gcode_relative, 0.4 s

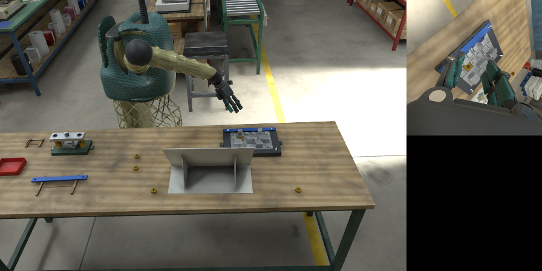R 657 -302 191, 54 -7 -84, 64 -61 47, 48. Base. Camera 932 -1807 1276, -23 73 -64, 97 26 -5

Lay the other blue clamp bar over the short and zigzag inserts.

G91 G1 X-0.4 Y-0.8 Z-0.9
M100 (base) -0.1 0.0 -5.0
